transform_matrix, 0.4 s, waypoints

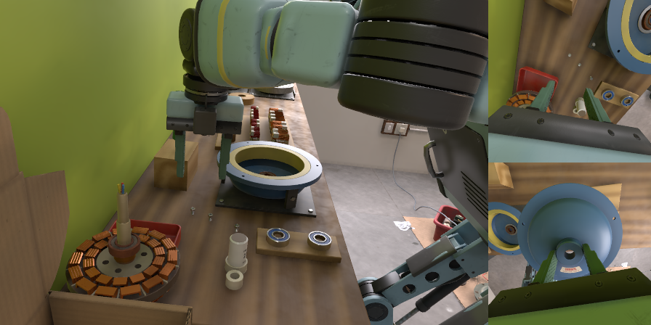R 440 -306 273, 0 0 -100, 16 -99 -1, 49. L 559 150 120, 1 -1 -100, -99 -14 -1, 56. Base. Camera 484 689 387, 1 -91 -42, -99 -5 9
right matrix: 0.987 0.163 -0.003 0.440 0.163 -0.987 0.005 -0.306 -0.003 -0.005 -1.000 0.273; gripper: 0.049
left matrix: 0.140 -0.990 0.011 0.559 -0.990 -0.140 -0.005 0.150 0.007 -0.011 -1.000 0.120; gripper: 0.056
base: 0.000 0.000 0.000

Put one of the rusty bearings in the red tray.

right matrix: 0.987 0.162 -0.003 0.440 0.162 -0.987 0.004 -0.306 -0.002 -0.004 -1.000 0.274; gripper: 0.039
left matrix: 0.139 -0.990 0.009 0.476 -0.990 -0.139 -0.008 0.024 0.009 -0.007 -1.000 0.119
